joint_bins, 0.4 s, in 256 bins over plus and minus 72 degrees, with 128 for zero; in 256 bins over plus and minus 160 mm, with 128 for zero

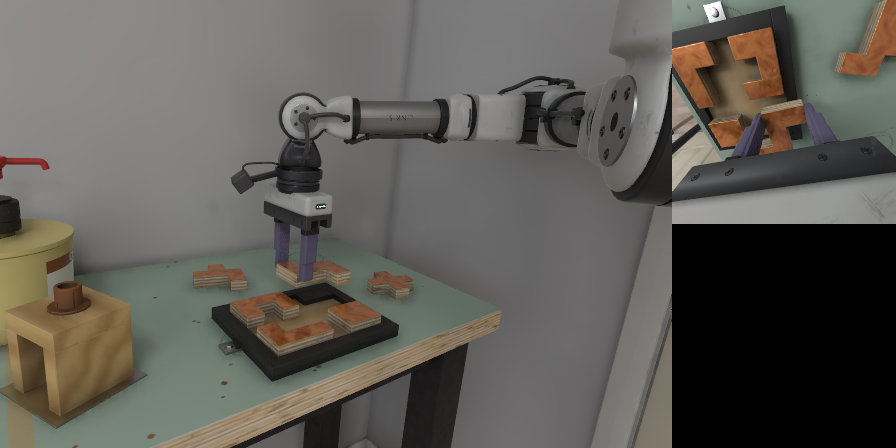R joints 64 92 -94 116 -90 86 -31, 680 -44 69, 1 0 -100, 99 -12 1, 54. Torso joints 629. Camera 226 376 299, 64 -72 -25, -73 -68 7

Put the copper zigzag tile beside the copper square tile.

130 127 126 134 126 127 137 106 128
